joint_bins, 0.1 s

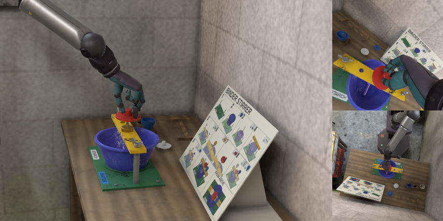R joints -40 27 -62 111 62 30 -53, 541 -71 195, 0 1 -100, 99 -14 0, 16, tips 15 32 124, 24 63 125, 6 63 126, -10 43 56, -22 42 51. Torso joints 657. Base. Camera -10 -1604 746, 39 87 -32, 92 -39 4

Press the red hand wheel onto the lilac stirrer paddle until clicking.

128 128 128 128 128 128 128 2 128 128 128 128 128 128 128 128 128 128 128 128 128 128 128 128 128 128 128
